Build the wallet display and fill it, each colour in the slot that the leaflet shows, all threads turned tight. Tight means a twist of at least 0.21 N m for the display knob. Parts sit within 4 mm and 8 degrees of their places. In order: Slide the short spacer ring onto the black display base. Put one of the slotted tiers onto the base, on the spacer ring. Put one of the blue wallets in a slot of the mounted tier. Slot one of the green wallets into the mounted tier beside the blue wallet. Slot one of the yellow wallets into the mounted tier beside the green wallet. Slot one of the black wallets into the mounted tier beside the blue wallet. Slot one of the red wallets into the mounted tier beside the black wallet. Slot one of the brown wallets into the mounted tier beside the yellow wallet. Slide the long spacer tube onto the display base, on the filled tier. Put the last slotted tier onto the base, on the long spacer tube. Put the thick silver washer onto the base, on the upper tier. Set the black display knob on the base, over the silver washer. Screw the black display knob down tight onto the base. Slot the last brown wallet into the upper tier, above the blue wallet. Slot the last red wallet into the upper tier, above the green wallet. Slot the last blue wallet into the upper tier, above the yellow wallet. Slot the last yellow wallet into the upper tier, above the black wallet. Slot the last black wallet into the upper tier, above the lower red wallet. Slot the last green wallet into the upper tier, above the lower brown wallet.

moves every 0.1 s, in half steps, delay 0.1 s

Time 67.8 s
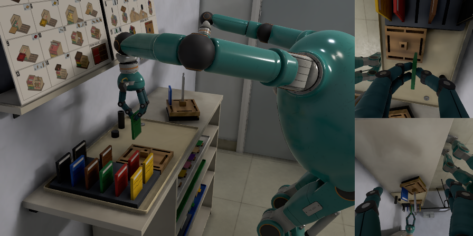C524 R529612665483582445596500470126t500425646i512574647m488574647e609574673 L471619519511599495404512524003t500511645i512491647m488491646e515553466

L540506617488478502500
L538508617492478506500
L538508617494478508500
L538504615498478506500e490496590
L540500615504480506500e496494584
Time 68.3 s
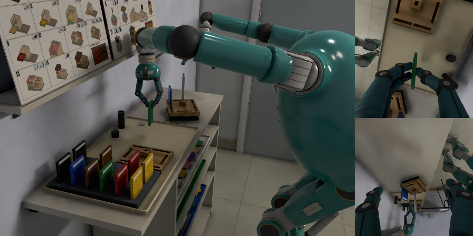C524 R529612665483582445596500470126t500425646i512574647m488574647e609574673 L481620551509599487401509504003t500511645i512491647m488491646e508552490

L542496613508482506500e500496578
L546498611510484504500e504498572
L550496607512486502500
L550498601512488500500
L542506581510492498500
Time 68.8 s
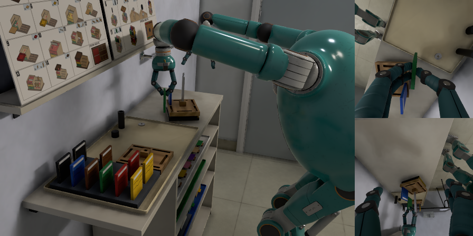C524 R529612665483582445596500470126t500425646i512574647m488574647e609574673 L493619582506600496401506489003t500511645i512491647m488491646e509551512

L531512557508496498500
L515510528506498500500
hold
L500500500
hold
